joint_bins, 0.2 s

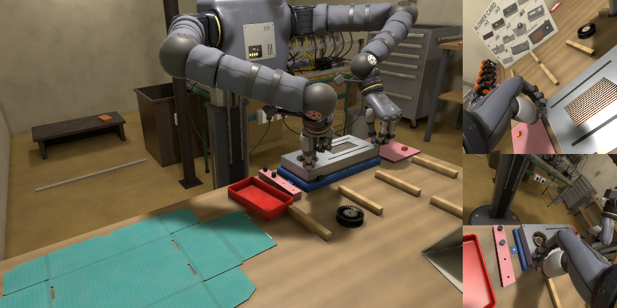R joints 87 33 -104 75 130 -78 -101, 509 -134 74, 0 1 -100, -69 72 0, 3, tips 15 35 124, 24 53 126, 6 53 125, -10 43 56, -22 42 51. L joints 94 41 -114 117 43 -60 86, 516 121 73, -1 0 -100, -99 15 0, 4, tips 14 -36 124, 23 -55 125, 6 -53 125, -10 -43 56, -22 -42 51. Torso joints 722. Base. Camera 1061 -686 468, -78 46 -43, 53 85 -4

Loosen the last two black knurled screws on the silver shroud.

127 103 126 104 116 84 66 0 127 129 128 127 127 127 128 128 128 128 128 128 128 128 128 118 104 141 119 139 65 197 0 128 128 128 128 128 128 128 128 128 128 128 128 128 128 128 129 128 128 128
